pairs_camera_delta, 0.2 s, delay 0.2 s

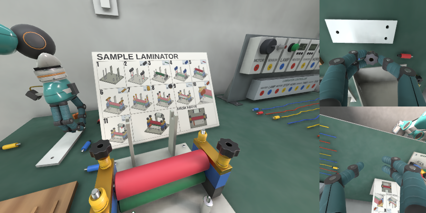R 385 -46 146, 0 89 45, -83 25 -50, 38, tips 0 -28 145, 12 27 147, -12 27 147. L -267 58 360, 12 89 45, -11 -44 89, 20, tips 0 18 145, 12 -20 147, -12 -18 146. Base. Head 0 26. Camera 266, 0 -90 -44

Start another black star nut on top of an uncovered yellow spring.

R: position x=+0 y=+1 z=-12 rotation rx=-0.6 ry=+3.6 rz=+1.7 thumb thumb_x=+0 thumb_y=+0 thumb_z=+0 index index_x=+0 index_y=+0 index_z=+0 middle middle_x=+0 middle_y=+0 middle_z=+0 | L: position x=-51 y=-44 z=-76 rotation rx=-0.9 ry=-16.3 rz=-4.7 grip=-15 thumb thumb_x=+0 thumb_y=-18 thumb_z=-8 index index_x=+0 index_y=+16 index_z=-6 middle middle_x=+0 middle_y=+13 middle_z=-5 | base forward=+0 left=+0 turn_left=+0.0 | head pan=-0.1 tilt=+0.0
